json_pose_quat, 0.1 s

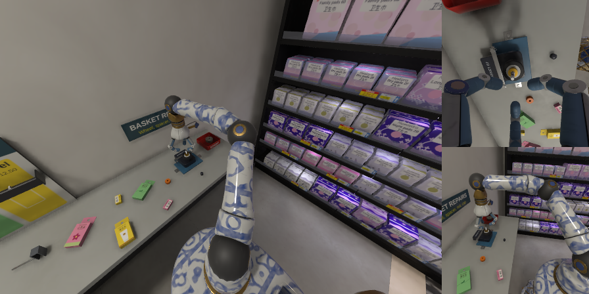R 549 -183 127, 1 -1 -100, -76 65 -2, 45, tips 0 -31 133, 26 15 133, -26 15 132. Base. Camera 0 91 651, 53 -53 -66, -71 -71 0
{"arm": {"position": [0.549, -0.183, 0.127], "rotation": [0.002, -0.419, 0.908, -0.007], "gripper": 0.045, "thumb": [0.000, -0.031, 0.133], "index": [0.026, 0.015, 0.133], "middle": [-0.026, 0.015, 0.132]}, "base": [0.000, 0.000, 0.000]}

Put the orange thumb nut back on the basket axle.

{"arm": {"position": [0.543, -0.153, 0.126], "rotation": [0.002, -0.423, 0.906, -0.007], "gripper": 0.046, "thumb": [0.000, -0.032, 0.133], "index": [0.027, 0.015, 0.133]}}
